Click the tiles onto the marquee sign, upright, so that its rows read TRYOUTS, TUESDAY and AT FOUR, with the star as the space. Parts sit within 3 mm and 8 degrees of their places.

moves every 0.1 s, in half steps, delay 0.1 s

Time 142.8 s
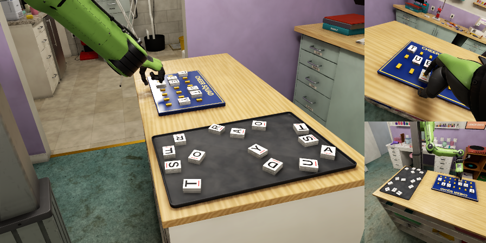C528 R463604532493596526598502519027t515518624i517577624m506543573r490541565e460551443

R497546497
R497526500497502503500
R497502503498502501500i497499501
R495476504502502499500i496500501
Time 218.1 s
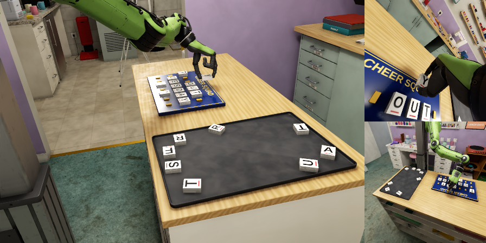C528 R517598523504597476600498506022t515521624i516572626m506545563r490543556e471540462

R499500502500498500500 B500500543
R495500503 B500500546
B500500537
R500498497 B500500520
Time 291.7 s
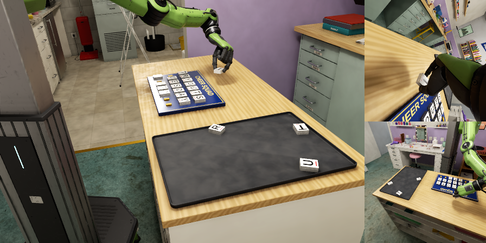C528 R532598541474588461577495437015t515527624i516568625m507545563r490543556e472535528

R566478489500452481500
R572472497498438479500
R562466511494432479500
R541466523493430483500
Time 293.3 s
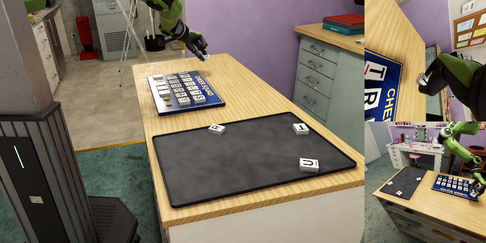C528 R513592565557582488528494596014t517527624i516569625m507545563r490543556e482517484

R371526483488448519500
R375520476490452520500
R396512476490462518500
R424508481494474513500
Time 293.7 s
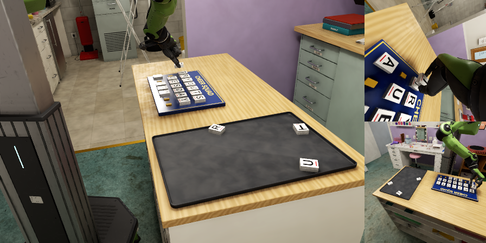C528 R486597562548588501491504600015t516527624i516569625m507545563r490543556e484511481

R462504488498488508500
R489502495499496504500
hold
hold
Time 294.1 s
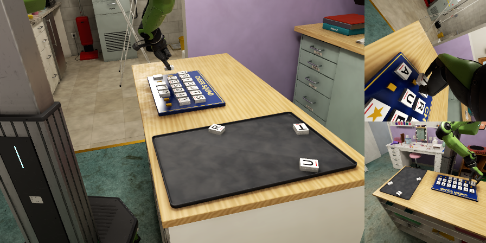C528 R478598560543590503482506598015t516527624i516569625m507545563r490543556e485508481

hold
hold
R503514499503498503500
R505528497506496506500
R505530497507496504500
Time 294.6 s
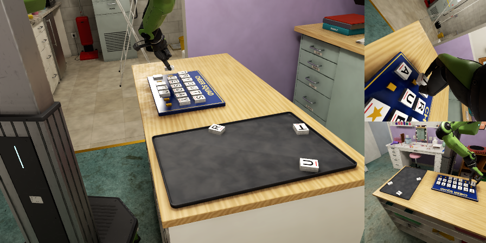C528 R478599560542591503481505598015t516527624i516569625m507545563r490543556e484509480

R503524499506498500500
R500518500
R497514501503500499500t500512497i501488497
R497510501503500499500t500504499i500496499
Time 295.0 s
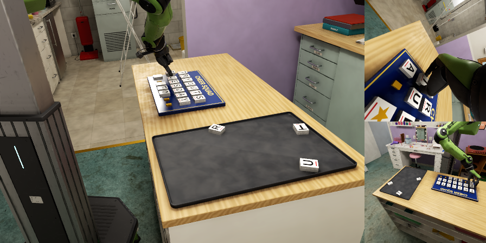C528 R479605560541591508480500598015t516527624i516569625m507545563r490543556e479518474

R499510502503500497500t500499500i500501500
Rt500498500i500502500
R499502502
hold
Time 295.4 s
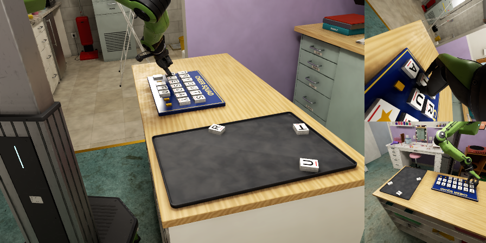C528 R479607560542590510479499598017t515526624i515571625m507545563r490543556e476522472

R500498500500500500500
R500486500497500501500t501499500i501499500
R501474498495500503500
R502476492490500499500i500499500
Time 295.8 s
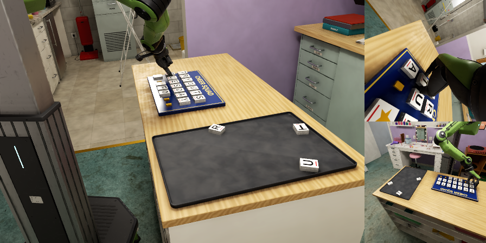C528 R479605560542590509479500598018t515525624i516571625m507545563r490543556e479517475

R503484482487498496500
R504494474485496495500
R504500474486496498500
R505508476
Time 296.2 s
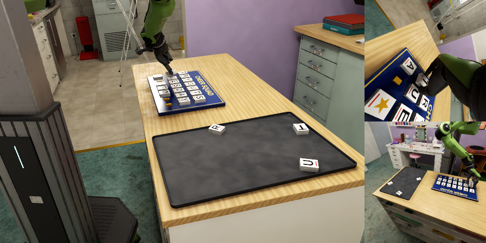C528 R479602557544590502478509597018t516524624i515571625m507545563r490543556e484509479

R507516483496498499500
R509516484
R509512486498500499500
hold
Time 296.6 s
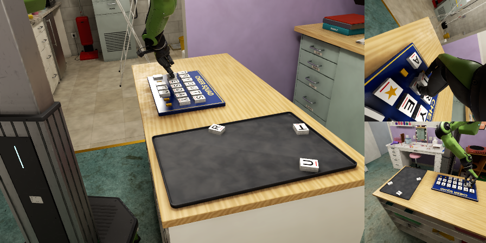C528 R481604553544590499477513596018t515525624i515571625m507545563r490543556e484508479

hold
R500498506502500501500t502497501i501497500
R493486515t502496501
R491466516497506495500
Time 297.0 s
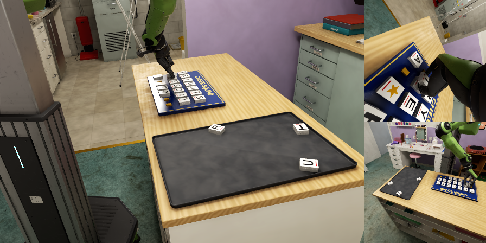C528 R481604553544590498477513596018t515525624i515571625m507545563r490543556e484507479

R490452512491510489500t500499500
R491464508492506491500t500501500
Rt499501500i499501500
Rt499500500m500499503r500499503
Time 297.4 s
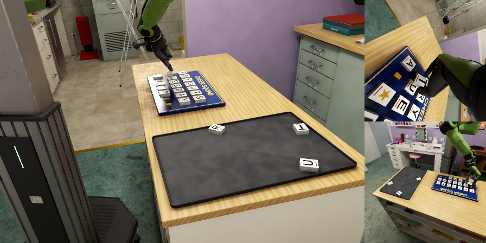C528 R479597555549587493482518597019t516523624i516569625m507545563r490543556e489498490

Rt499499500i499502500m500499507r500498506
R501500498m499498507r500497507
Rt500499500m499500506r500499506
R501498502500502500500t500495500i500504500m499500505r500500504
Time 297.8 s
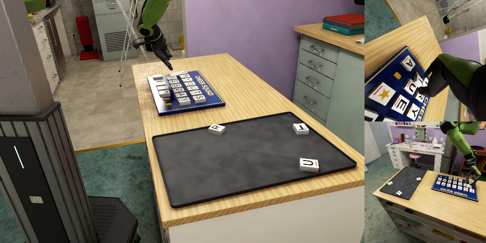C528 R480597555549587493482518597019t515523624i515571625m506543570r490540562e489498490

R516494503505516497500t500493500i500506500m500500502r500500503
R534490506511532493500m500500502
R546484506518548491500i500503500e483546459
R553480504521560492500e477560453
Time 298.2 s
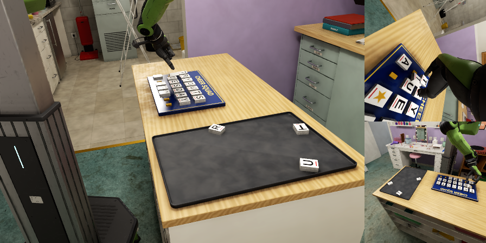C528 R484595556550586489498513599028t515517624i515577625m506543573r490540566e487502486

R551482499521564492500m500500501
R542486494521566494500
R530490492521568498500
R519494491521568500500
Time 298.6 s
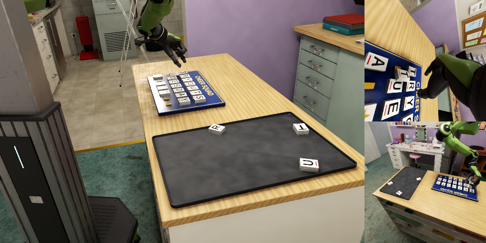C528 R494592554546587479545497589029t515516624i515578625m506543574r490540566e480518479

R507498490518568503500
R493502487515566505500
R476506489514566509500
R464510493513566512500
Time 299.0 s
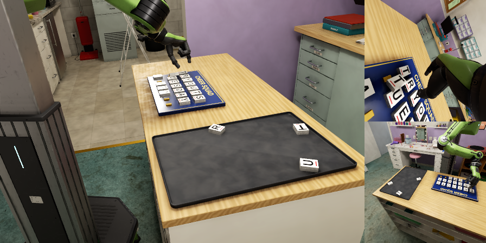C528 R494593552532591472579490560029t515516624i515578625m506543574r490540566e473532479

R461508498509556511500
R464506501505540510500
R477504501503522505500
hold
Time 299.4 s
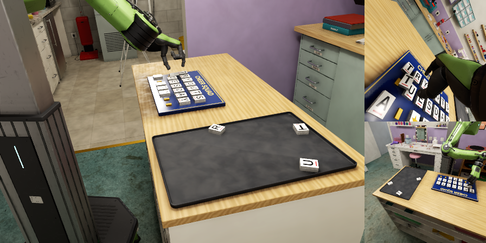C528 R484595551511595471598496521029t515516624i515578625m506543574r490540566e462548486

hold
hold
R499516518501498504500
R496532534503498511500
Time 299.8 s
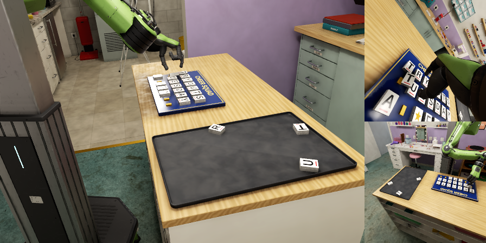C528 R484595551510595471598496519029t515516624i515578625m506543574r490540566e462548486

R496536528
R499530510503500505500t500504500i500496500
R500524500501500503500t500505500i500495500
R501520498501500503500i500495500
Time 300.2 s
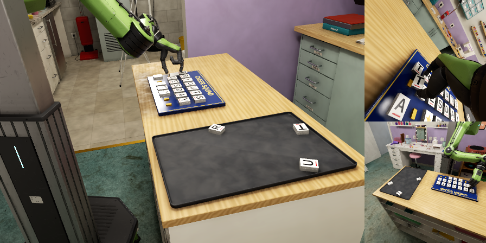C528 R484602556504596472598501520029t515516624i515577625m506543574r490540566e458552490

R500512500t500504500i500495500
Rt500499500i500495500
Rt500501500i500498500
Rt500508499i501492498m500500498r500500499
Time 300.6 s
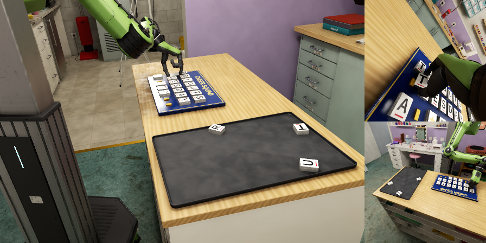C528 R484605556503596472598503520023t515520624i515572626m506543574r490540566e458552489

R498492499t501516497i502486496m500500497r500500497
R498482499499500497500t501517496i502484496m500500497
R499470502497500495500t502518496i502484496m500500497r500500497
R501464503500500494500m500500497r500500497
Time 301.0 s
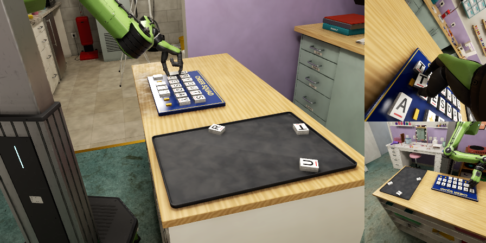C528 R483603556504596472598502520021t515521624i516571625m506543571r490540563e458552489

R511468505511500491500m500500497
R520478508524498489500m500500497r500500497
R519490508533498489500
R513496504535498494500m500500497r500501497
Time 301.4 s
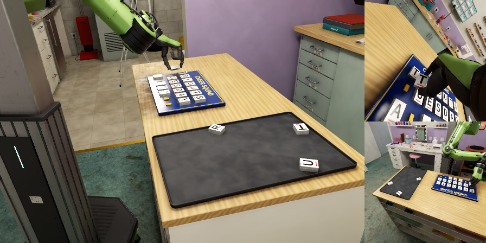C528 R486597558510598480598494520021t515521624i516571625m506543568r490540560e462548487

R503500503534496498500
R495500503535496502500
R484498504533494508500m500501498r500501499
R476498503532494512500
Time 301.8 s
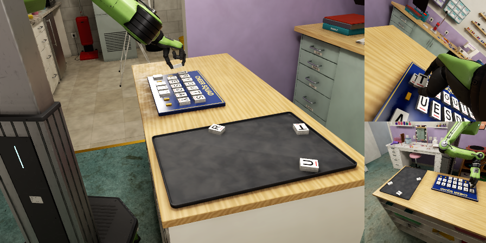C528 R488596559512599506597487520021t516521624i516571625m506543565r490541557e469538479

R466506496528494519500
R462514488523496522500m500501499r500501499
R474512490514498517500
hold
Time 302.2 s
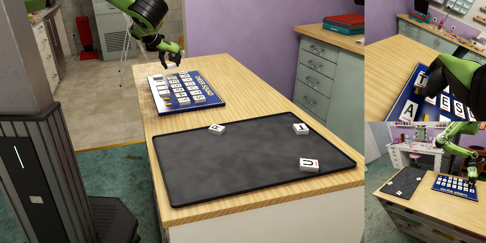C528 R481597559500596527597494522021t515521624i516571625m506544563r490542556e474527473

hold
hold
R499500497
R501502498
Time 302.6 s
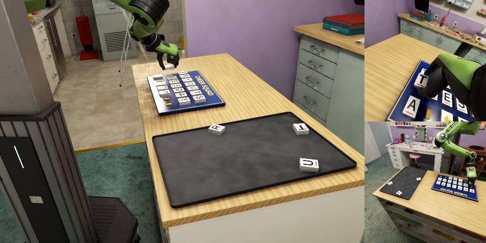C528 R479598559497596529598497522022t515521624i516571625m506545563r490543556e475525473

R503518499501502503500
R505534497502502507500
R503532499501502504500
R502524501497500501500
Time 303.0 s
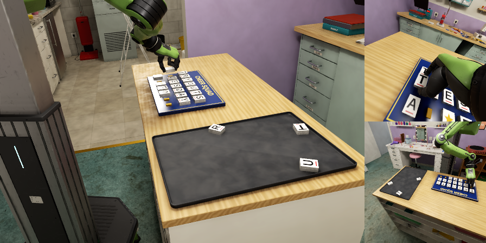C528 R480602558495595530598499521022t515521624i516571625m506545563r490543556e473528471

R500518500
R497512501t501513498i501488498
R499510502498500499500t500504499i500496499
R500510500t500499500i500501500
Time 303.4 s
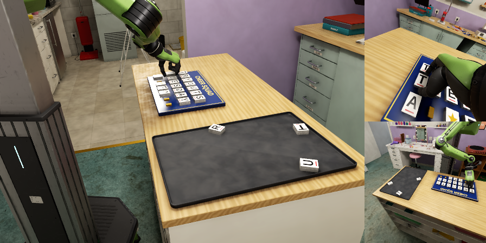C528 R480606559494596528598500521022t515521624i516571625m506545563r490543556e469533471

R501508498t500498500i500502500
R500504500500500500500t500498500i500502500
R500502500
R500500500
